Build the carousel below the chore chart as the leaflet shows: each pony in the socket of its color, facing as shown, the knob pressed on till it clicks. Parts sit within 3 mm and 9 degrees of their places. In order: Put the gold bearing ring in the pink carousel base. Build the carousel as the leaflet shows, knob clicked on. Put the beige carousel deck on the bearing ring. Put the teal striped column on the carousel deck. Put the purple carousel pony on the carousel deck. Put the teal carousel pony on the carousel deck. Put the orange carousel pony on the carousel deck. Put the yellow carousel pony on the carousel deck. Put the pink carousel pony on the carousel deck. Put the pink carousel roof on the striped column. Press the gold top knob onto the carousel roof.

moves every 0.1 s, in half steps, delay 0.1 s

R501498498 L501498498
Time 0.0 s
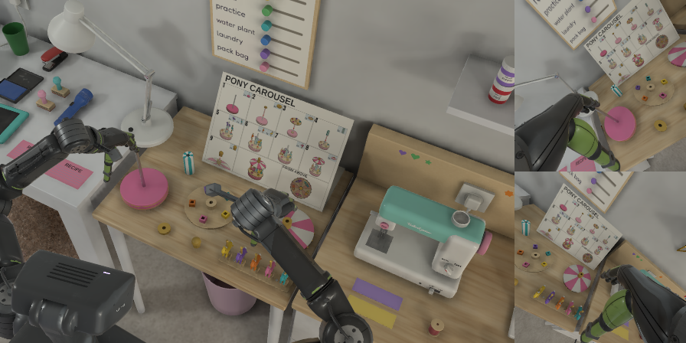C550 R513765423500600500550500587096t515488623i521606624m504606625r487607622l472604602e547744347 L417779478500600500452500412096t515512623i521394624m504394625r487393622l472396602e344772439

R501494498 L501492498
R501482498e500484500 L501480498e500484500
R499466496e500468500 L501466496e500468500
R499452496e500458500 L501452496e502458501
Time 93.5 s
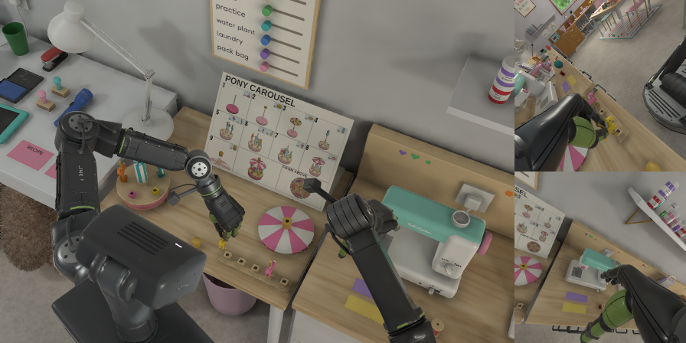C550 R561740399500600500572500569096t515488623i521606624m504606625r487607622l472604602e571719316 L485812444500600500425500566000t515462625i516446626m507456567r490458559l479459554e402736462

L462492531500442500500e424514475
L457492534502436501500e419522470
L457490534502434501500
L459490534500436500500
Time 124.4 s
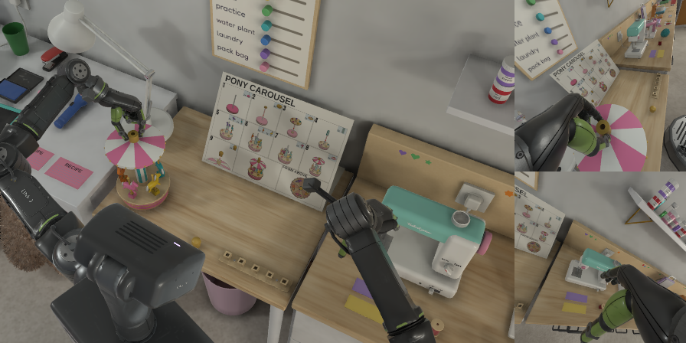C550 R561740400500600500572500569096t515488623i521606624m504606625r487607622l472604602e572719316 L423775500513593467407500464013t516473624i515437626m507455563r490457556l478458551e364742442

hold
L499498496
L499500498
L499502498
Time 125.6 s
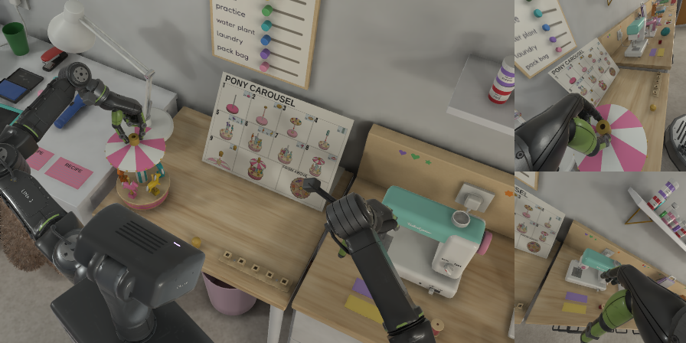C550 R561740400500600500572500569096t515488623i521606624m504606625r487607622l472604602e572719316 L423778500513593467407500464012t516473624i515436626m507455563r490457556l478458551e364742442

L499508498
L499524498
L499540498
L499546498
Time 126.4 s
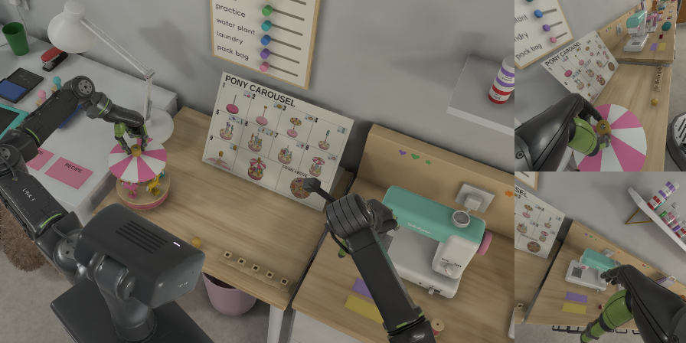C550 R561740400500600500572500569096t515488623i521606624m504606625r487607622l472604602e572719316 L423791500513593466407500464012t516473624i515436626m507455563r490457556l478458551e364742441

L501502498
hold
hold
Lt501491498i501509498
Lt500497499i500503499
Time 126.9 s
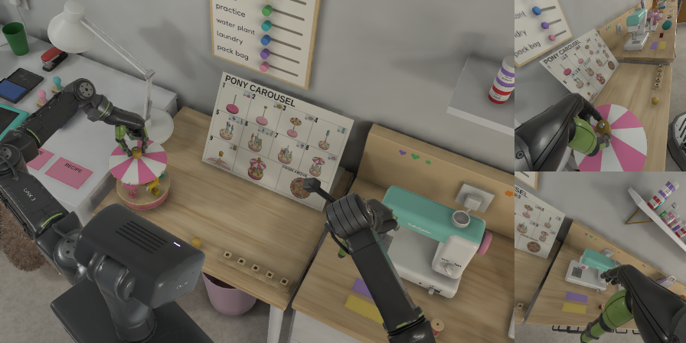C550 R561740400500600500572500569096t515488623i521606624m504606625r487607622l472604602e572719316 L423792500513593467407500464013t516473624i515436626m507455563r490457556l478458551e364742441

Lt500501500i500499500
Lt500503500i500497500
Lt500505500i500495500
L499498498t500509500i500489499m500501505r500502504l500501502
Lt500507500i500492499m500502507r500501504l501502505
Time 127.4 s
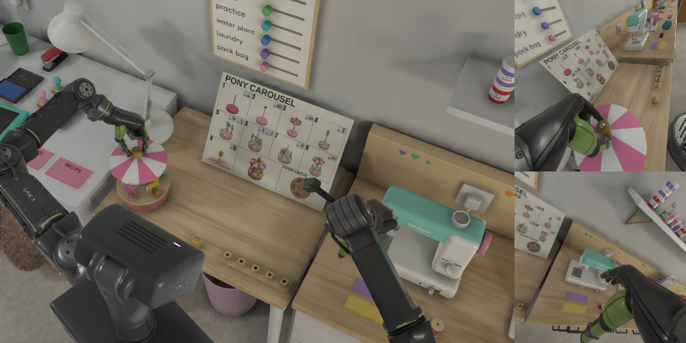C550 R561740400500600500572500569096t515488623i521606624m504606625r487607622l472604602e572719316 L423792500513593467407500464019t516477624i515432626m507455563r490457556l478459551e364742441

Lt500502500i500495500m500501509r500502507l500501504
L501494496
L501478496m500499504r500500504l501501503
L502464492501500498500r500500502
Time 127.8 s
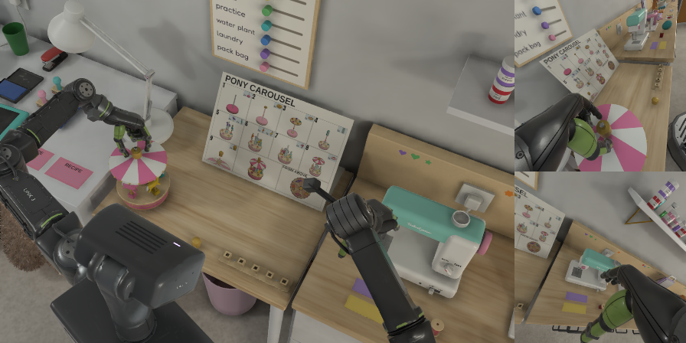C550 R561740400500600500572500569096t515488623i521606624m504606625r487607622l472604602e572719316 L423791500513593467407500464025t516481624i515425626m507457572r490460563l478460556e364742441

L518478474m500500502r500500502l501501503
L538500450r500500502
L558516425r500500502
L572524406l500500501
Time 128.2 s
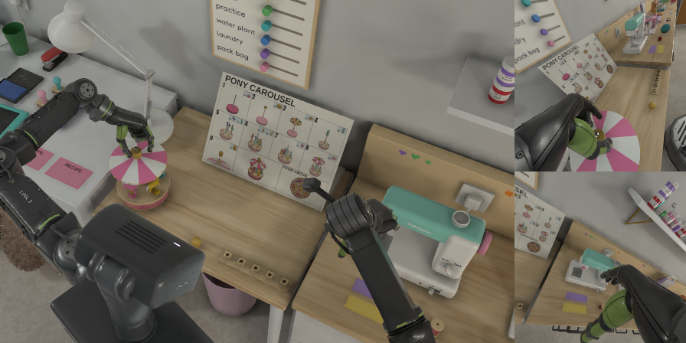C550 R560740400500600500572500569096t515488623i521606624m504606625r487607622l472604602e572719316 L427788494514593467407501464025t516481624i515425626m507457574r490460565l479461559e361742439

L578532399
L576540403
L570558411
L562576419
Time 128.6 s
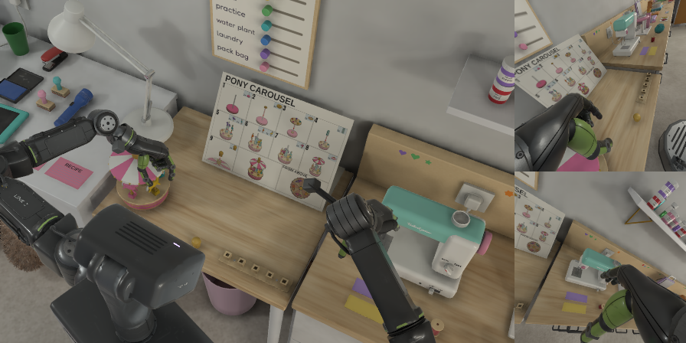C550 R561740399500600500572500569096t515488623i521606624m504606625r487607622l472604602e572719316 L443796474513593467407500464025t516481624i515425626m507457574r490460566l478461559e358742435

L552586431
L543586443
L530568458
L520544472
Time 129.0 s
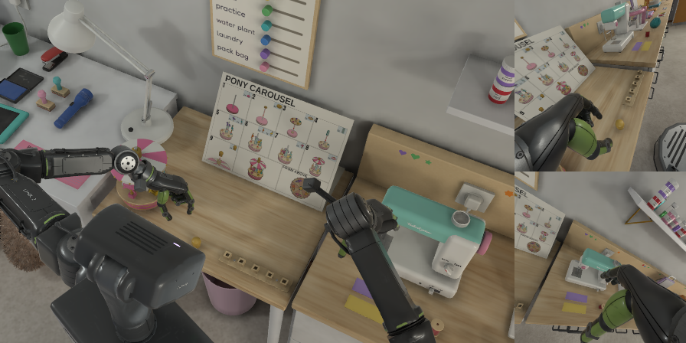C550 R560740400500600500572500569096t515488623i521606624m504606625r487607622l472604602e571719317 L455814459513593467407500464025t516481624i515425626m507457574r490460566l478461559e362742440

L510520486
hold
hold
hold
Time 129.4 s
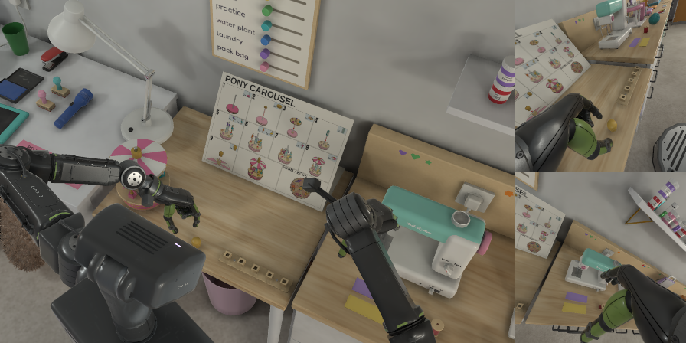C550 R561740400500600500572500569096t515488623i521606624m504606625r487607622l472604602e571719317 L458820456514593467407501464025t516481624i515425626m507457574r490460566l478461559e365743442

hold
L507506496
L517514490
L527524487499500502500
L531530486
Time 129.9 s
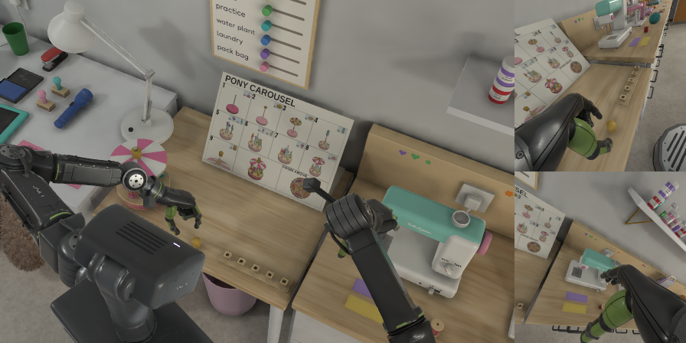C550 R560740400500600500572500569096t515488623i521606624m504606625r487607622l472604602e571719317 L460822455514593467407501464025t516481624i515425626m507457574r490460566l478461559e366744444

L524534490
L512534493
L505528495
L501522498
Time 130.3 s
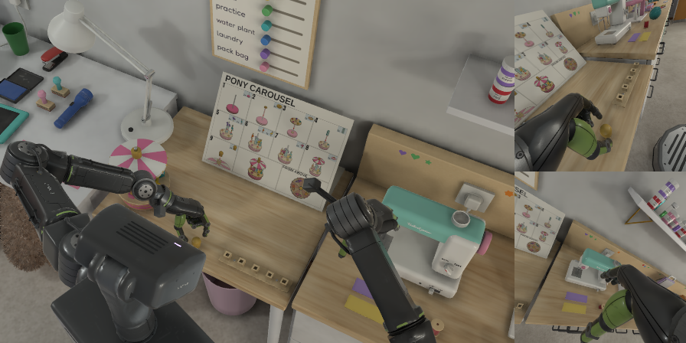C550 R561740400500600500572500569096t515488623i521606624m504606625r487607622l472604602e571719317 L465830453513593466407500464025t516481624i515425626m507457574r490460566l478461559e373747448

hold
L499502498
hold
hold
Lt499495500i500506500
